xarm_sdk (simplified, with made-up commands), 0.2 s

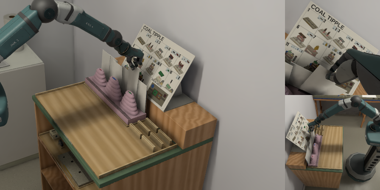R 775 123 260, 11 15 -98, 99 -4 10, 0, tips 16 39 124, 17 51 125, 7 44 63. Camera -8 -1338 1161, 42 73 -54, 89 -46 7
arm.set_servo_cartesian([774.6, 123.1, 259.7, 174.0, -8.8, 88.7])
arm.set_gripper_position(0)
arm.move_thumb(15.7, 39.4, 124.2)
arm.move_index(16.6, 51.4, 125.4)
arm.move_middle(6.7, 44.4, 63.0)

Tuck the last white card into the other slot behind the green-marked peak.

arm.set_servo_cartesian([776.6, 123.5, 241.9, 173.6, -8.9, 88.6])
arm.set_gripper_position(3)
arm.move_thumb(16.9, 51.3, 120.1)
arm.move_index(18.7, 39.6, 120.8)
arm.move_middle(6.8, 44.5, 63.0)
